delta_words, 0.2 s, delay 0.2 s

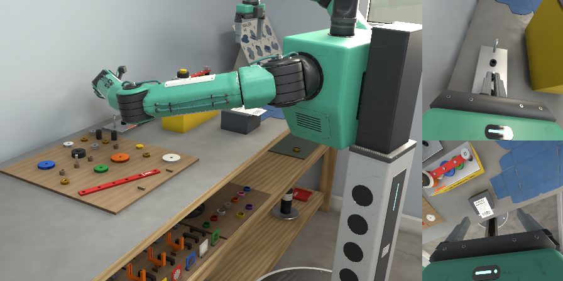R 149 311 1777, 0 100 0, 69 0 72, 110. L -270 585 1727, 38 67 64, 86 0 -52, 7. Base. Camera 1496, 1 38 93, 100 -3 0

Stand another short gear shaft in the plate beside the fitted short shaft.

R right 0 tipaway 0 L down 6 near 1 close 7 B500500500
